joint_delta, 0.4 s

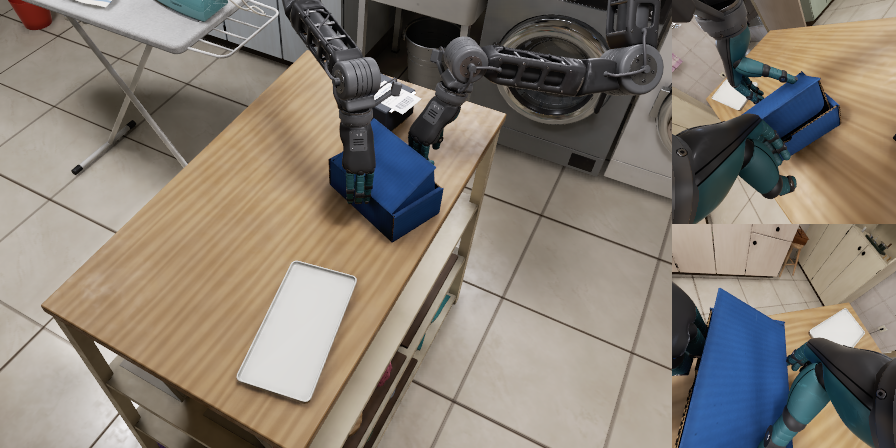R joints 55 28 -71 83 52 -72 22, 560 -105 934, -29 -19 -94, 82 45 -35, 96, tips 15 -17 121, 22 106 124, 4 106 125, -12 107 121. L joints 31 21 -58 106 26 -85 34, 437 4 936, -22 11 -97, -86 44 25, 24, tips 15 -27 124, 21 -66 126, 4 -67 125, -13 -67 122. Torso joints 637. Base. Camera 1414 237 1837, -59 -28 -76, -41 91 -1

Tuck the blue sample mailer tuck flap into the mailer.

R456532500559429555586491t504511503i503499501m500500500r500500500 L452559499596458525530502t500500500i500501500m500497500 B500500500
